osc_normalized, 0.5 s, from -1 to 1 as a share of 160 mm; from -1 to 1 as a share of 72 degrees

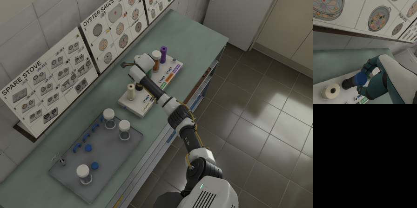R 425 -749 235, 0 0 -100, 43 -90 0, 31, tips 15 22 124, 24 70 125, 7 67 125, -10 43 56, -22 41 51. Base. Camera 158 162 1485, 8 -51 -86, -96 -28 8

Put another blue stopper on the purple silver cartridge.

[-0.002, -0.003, -0.001, 0.000, 0.000, 0.000, 0.66, -0.002, -0.014, 0.001, -0.003, 0.007, 0.007, 0.000, 0.010, 0.005, 0.001, -0.004, 0.011, -0.002, 0.000, 0.006, -0.153, -0.555, -0.001]
